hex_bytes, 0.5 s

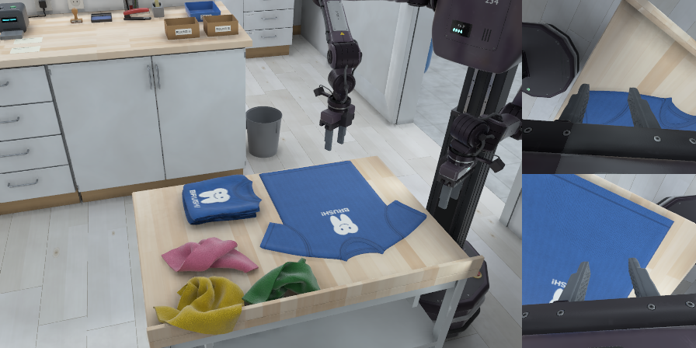R 242 771 1302, 0 100 0, 73 0 69, 50. L 511 771 1020, 0 100 0, -72 0 -69, 50. Base. Camera 1713, 1 56 83, 100 -2 0

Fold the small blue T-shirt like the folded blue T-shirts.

7FE7FD8018008008008B38028038028008008008AC927A2C648
